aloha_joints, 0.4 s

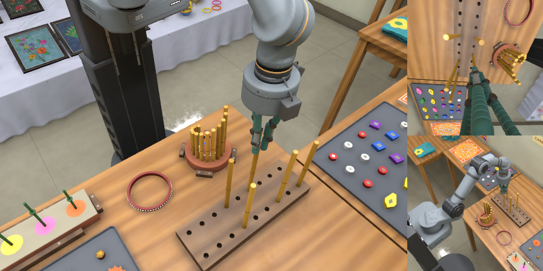R joints 25 -27 48 83 -15 57 33, 641 -51 227, 1 0 -100, -71 -70 -1, 11. Torso joints 863. Base. Camera 879 -428 752, -49 44 -75, 67 74 -1
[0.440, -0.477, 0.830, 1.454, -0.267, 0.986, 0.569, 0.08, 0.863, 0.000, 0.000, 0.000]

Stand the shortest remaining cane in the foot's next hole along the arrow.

[0.463, -0.555, 0.682, 1.586, -0.275, 1.008, 0.617, 0.05, 0.863, 0.000, 0.000, 0.000]
